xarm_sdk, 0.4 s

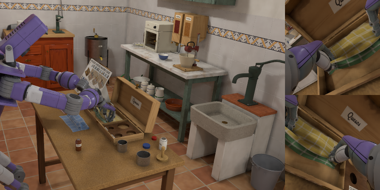R 651 -86 28, 0 0 -100, 100 -1 0, 0, tips 16 39 125, 22 50 126, 8 50 126, -13 47 121. L 653 92 26, 5 0 -100, -100 1 -5, 11, tips 16 -32 125, 21 -57 126, 4 -60 125, -12 -60 122. Base. Camera -63 -1680 877, 48 80 -35, 87 -49 8
right.set_servo_cartesian([651.4, -86.2, 27.9, -179.9, -0.1, 89.6])
right.set_gripper_position(0)
right.move_thumb(15.7, 39.3, 125.5)
right.move_index(21.6, 49.9, 125.5)
right.move_middle(7.9, 50.2, 125.5)
right.move_ring(-12.7, 46.7, 121.4)
left.set_servo_cartesian([653.0, 91.5, 25.8, -177.4, 0.0, -90.3])
left.set_gripper_position(100)
left.move_thumb(15.5, -32.2, 124.6)
left.move_index(20.9, -57.1, 125.7)
left.move_middle(3.7, -59.9, 125.0)
left.move_ring(-12.4, -59.5, 121.6)
base.move(0.0, 0.0, 0.0)

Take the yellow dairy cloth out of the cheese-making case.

right.set_servo_cartesian([652.0, -86.2, 27.0, -179.9, -0.1, 89.6])
right.move_thumb(19.2, 75.3, 107.4)
right.move_index(18.7, 28.6, 114.8)
right.move_middle(5.4, 39.3, 119.4)
right.move_ring(-12.6, 47.4, 121.1)
left.set_servo_cartesian([655.8, 92.1, 25.0, -177.4, 0.0, -90.3])
left.set_gripper_position(0)
left.move_thumb(14.5, -34.3, 124.0)
left.move_index(21.0, -48.3, 124.9)
left.move_middle(3.6, -52.5, 125.1)
left.move_ring(-12.4, -51.4, 121.7)
base.move(0.0, 0.2, 0.0)
